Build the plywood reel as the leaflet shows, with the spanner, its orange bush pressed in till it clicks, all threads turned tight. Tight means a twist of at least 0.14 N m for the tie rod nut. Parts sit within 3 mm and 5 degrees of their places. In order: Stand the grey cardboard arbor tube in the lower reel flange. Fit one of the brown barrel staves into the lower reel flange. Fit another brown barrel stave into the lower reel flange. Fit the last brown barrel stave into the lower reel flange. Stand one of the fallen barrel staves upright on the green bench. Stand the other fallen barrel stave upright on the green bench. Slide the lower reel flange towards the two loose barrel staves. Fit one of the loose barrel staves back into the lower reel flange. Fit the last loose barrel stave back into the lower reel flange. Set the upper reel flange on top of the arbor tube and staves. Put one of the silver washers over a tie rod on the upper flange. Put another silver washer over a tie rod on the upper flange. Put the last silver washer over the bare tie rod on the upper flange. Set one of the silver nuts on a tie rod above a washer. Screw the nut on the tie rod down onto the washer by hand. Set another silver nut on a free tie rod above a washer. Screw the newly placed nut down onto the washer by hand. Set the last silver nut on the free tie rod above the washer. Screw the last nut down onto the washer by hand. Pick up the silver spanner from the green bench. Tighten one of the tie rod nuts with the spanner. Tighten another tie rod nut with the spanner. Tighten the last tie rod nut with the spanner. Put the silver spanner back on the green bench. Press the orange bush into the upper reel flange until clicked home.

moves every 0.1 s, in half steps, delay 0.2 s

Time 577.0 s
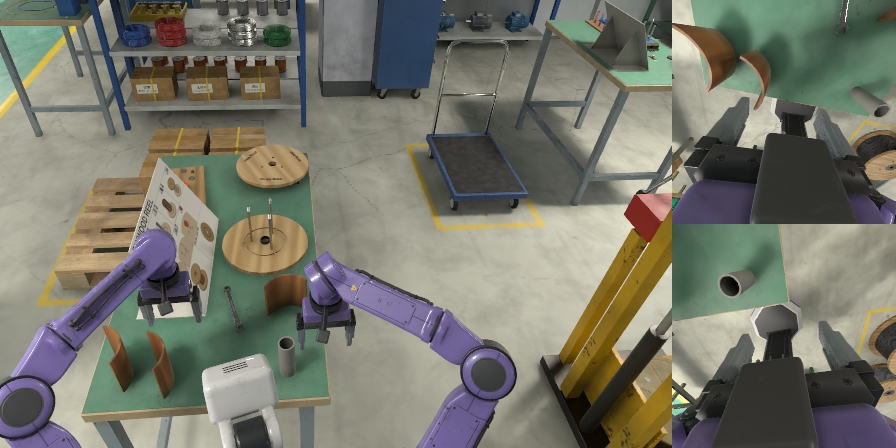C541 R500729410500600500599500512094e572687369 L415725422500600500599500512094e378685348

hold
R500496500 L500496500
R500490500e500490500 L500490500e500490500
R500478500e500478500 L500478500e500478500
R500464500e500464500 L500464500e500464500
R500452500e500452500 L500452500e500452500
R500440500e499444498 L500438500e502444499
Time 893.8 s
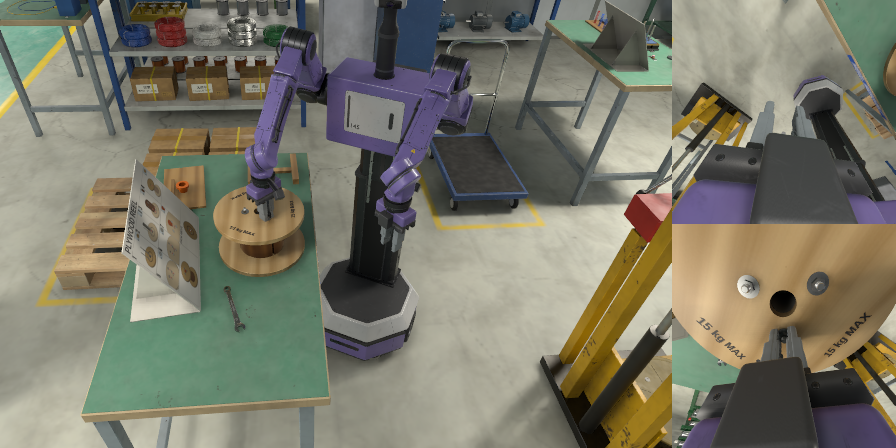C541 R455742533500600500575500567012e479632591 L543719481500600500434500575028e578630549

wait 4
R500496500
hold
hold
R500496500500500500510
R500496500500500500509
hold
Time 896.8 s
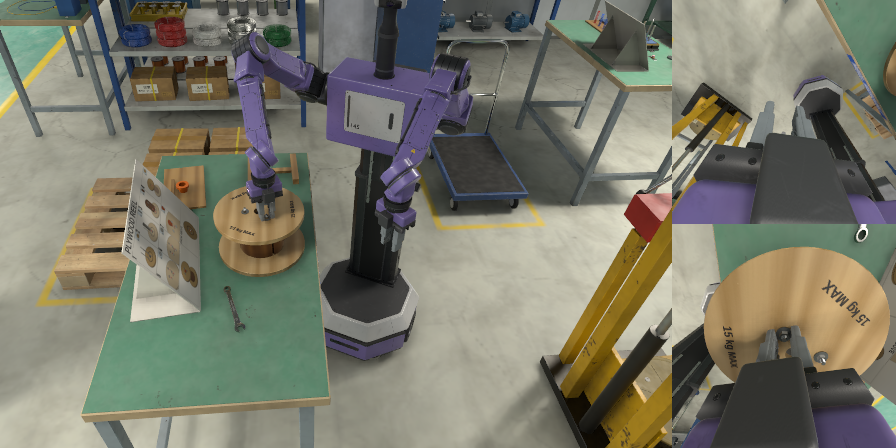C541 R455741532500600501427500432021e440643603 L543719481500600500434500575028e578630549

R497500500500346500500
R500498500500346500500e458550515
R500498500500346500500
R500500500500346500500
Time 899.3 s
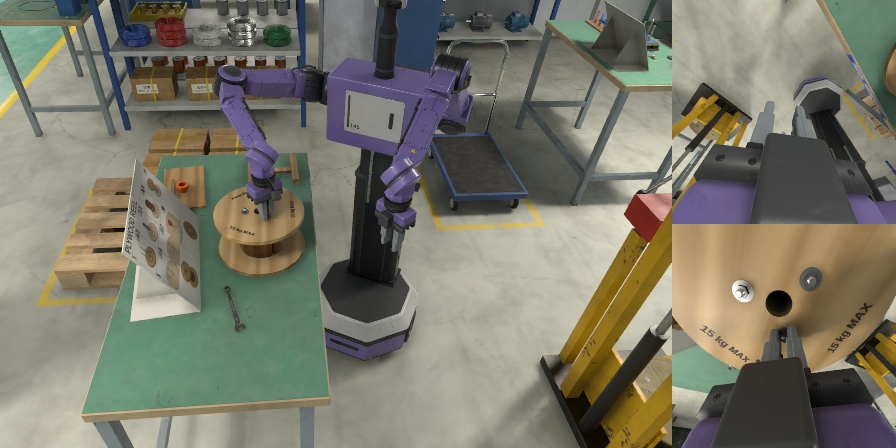C541 R455741532500600500584500555012e423669608 L543719481500600500434500575028e578630549

R500500500500644500500
R500500500500650500500
R500500500500654500500e516462495
R500500500500654500500
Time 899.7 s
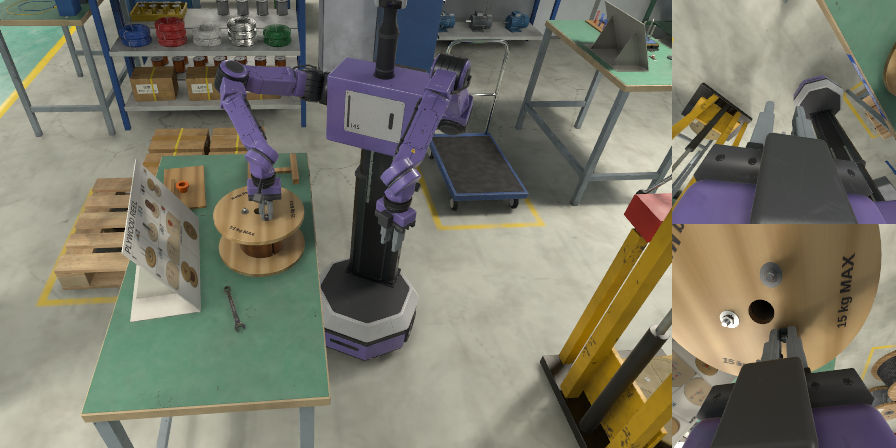C541 R455741532500600500600500492012e425663607 L543719481500600500434500575028e578630549

R500500500500654500500
R498500501500654500500e522460493
R498500501500654500500
R498500501501654502500
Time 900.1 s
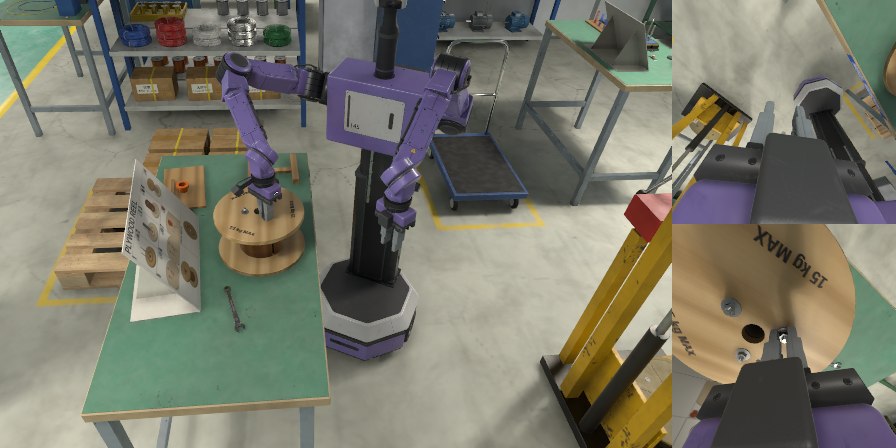C541 R455741532500600500561500421012e428657606 L543719481500600500434500575028e578630549

R498500501501654502500e534454488
R498500501501654502500
R498500501501654502500
R498498501501654502500e546452484
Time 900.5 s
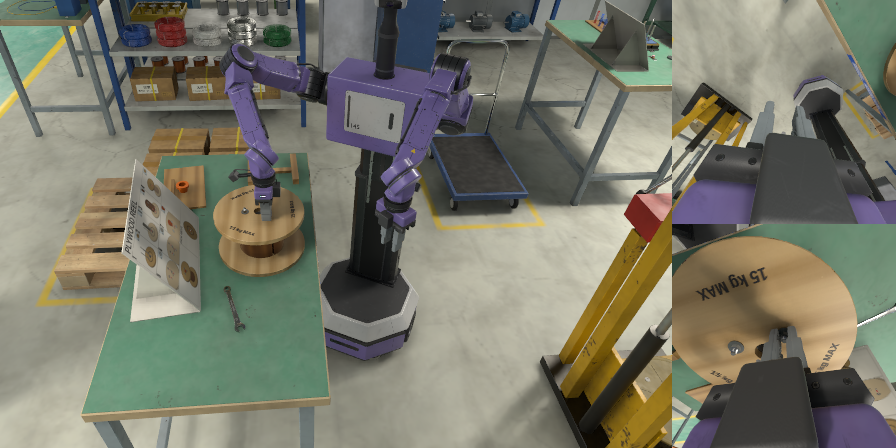C541 R455742532500600500471500404012e433650605 L543719481500600500434500575028e578630549

R498498501500656500500
R498498501500656500500
R498498501500654500500
R498498501501654502500e562460482
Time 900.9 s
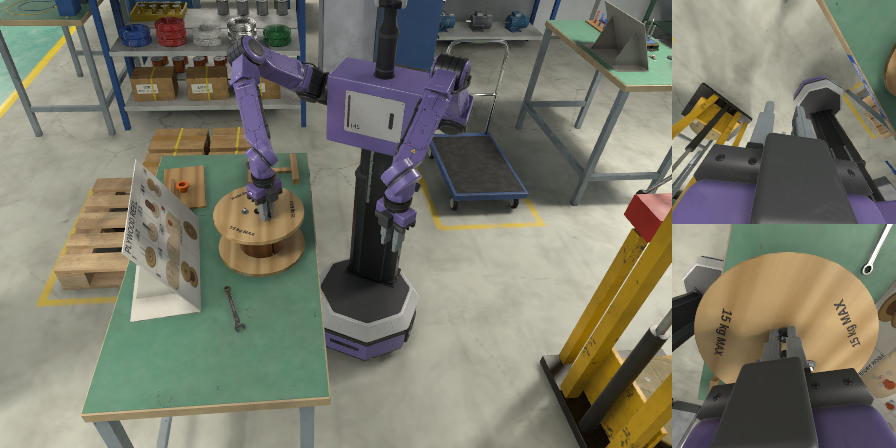C541 R455742532500600500409500458012e441642603 L543719481500600500434500575028e578630549

R498498501501654502500
R498498501501654502500
R500498503500654500500
R500498503500654500500
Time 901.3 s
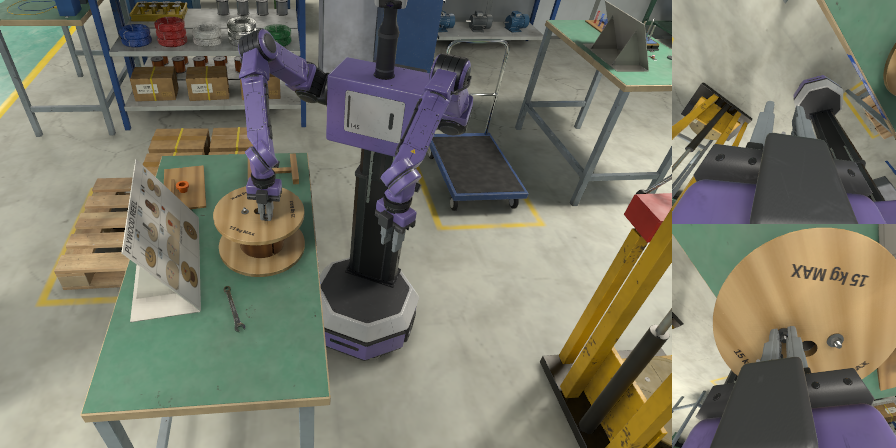C541 R455742532500600500404500529012e451636600 L543720481500600500434500575028e578630549

R500498503501654502500e569478478
R500498503501654502500
R501498502501654502500
R501498502501654502500
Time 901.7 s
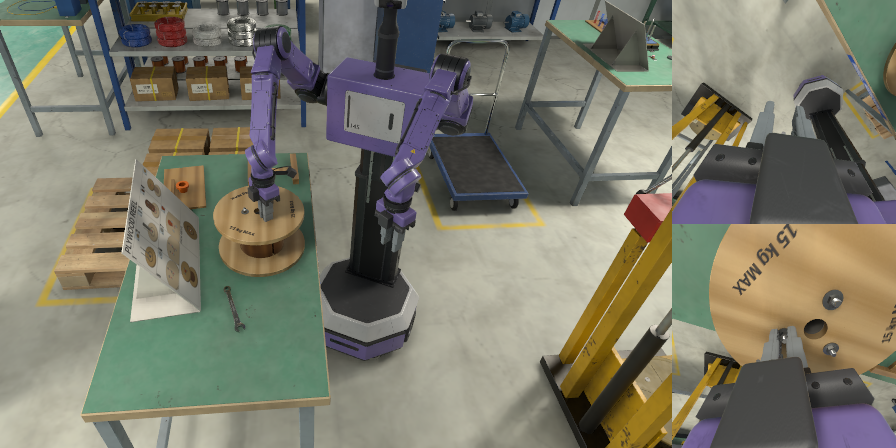C541 R455742532500600500458500591012e462632596 L543719481500600500434500575028e578630549

R500498500501654502500
R500498500501654502500
R500498500500646503500
R500498500498606501500
